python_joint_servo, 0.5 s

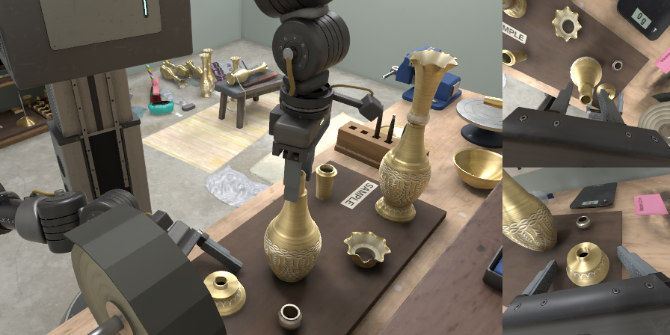R joints 11 10 -33 104 -14 -43 -159, 561 -18 34, 73 51 -45, 58 -82 0, 110. L joints 112 9 -119 84 -67 24 17, 575 112 203, 0 0 -100, 53 -85 0, 48. Torso joints 823. Camera 984 -256 596, -68 47 -56, 56 83 2
right.servo_j([0.199, 0.182, -0.575, 1.824, -0.238, -0.753, -2.777])
right.gripper.move(0.110)
left.servo_j([1.949, 0.156, -2.079, 1.474, -1.162, 0.416, 0.293])
left.gripper.move(0.048)
torso.move(0.823)

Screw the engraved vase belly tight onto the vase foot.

right.servo_j([0.200, 0.182, -0.573, 1.824, -0.240, -0.754, -2.775])
right.gripper.move(0.053)
left.servo_j([1.950, 0.153, -2.079, 1.470, -1.163, 0.418, 0.291])
left.gripper.move(0.008)
